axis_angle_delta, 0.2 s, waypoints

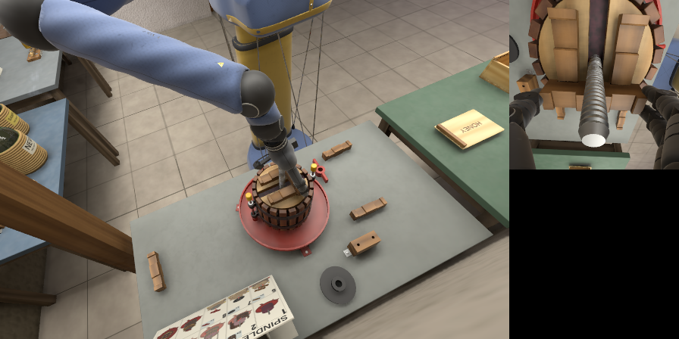R 645 -343 983, 2 26 -97, -100 9 0, 134, tips 0 -80 177, 15 77 178, -15 77 179. Base. Camera 993 -583 1631, -54 18 -82, 47 87 -11

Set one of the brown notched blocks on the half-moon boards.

position: 0.0 0.0 -0.7; rotation: -0.08 -0.23 -0.97 0.6; gripper: 12.0; thumb: 0.0 2.2 0.3; index: 0.0 -2.1 0.3; middle: 0.0 -1.9 0.3
base: 0.0 0.0 0.0
